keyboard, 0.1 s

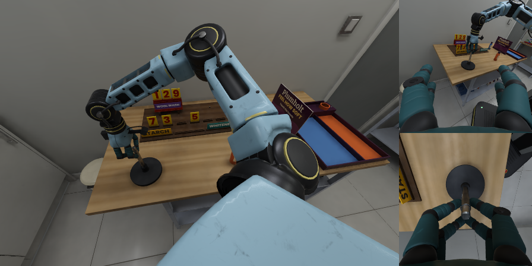R -259 456 318, 0 100 0, 12 0 -99, 10, tips 17 -13 130, 19 14 131, -19 5 128, -19 -6 128. L -478 313 -55, 40 26 88, 91 -18 -36, 112, tips 19 66 131, 19 -66 131, -19 -66 131, -19 66 131. Base. Head -54 47. Camera 1426, 0 73 68, 100 0 0

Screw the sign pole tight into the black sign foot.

R> r11 z6 thumb 0 -2 0 index 0 3 0 middle 0 3 0 ring 0 -3 0
